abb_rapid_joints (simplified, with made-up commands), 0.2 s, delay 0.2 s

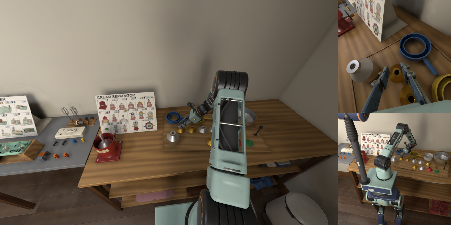R joints 19 57 -2 86 53 50 53, 618 -34 74, 22 55 -81, 93 -38 -1, 40. Torso joints 418. Base. Camera 3 126 761, 74 -8 -67, -11 -99 0
MoveAbsJ [18.5,57.2,-1.6,85.8,52.9,49.6,52.9], v10, fine, tool0;
g_MoveTo 39.8;
Set_torso [417.8];
Set_base [0.0,0.0,0.0];

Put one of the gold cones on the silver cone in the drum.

MoveAbsJ [18.8,58.3,-1.4,85.3,53.1,49.2,52.2], v50, fine, tool0;
g_MoveTo 31.8;
Set_base [-0.2,-0.1,0.0];
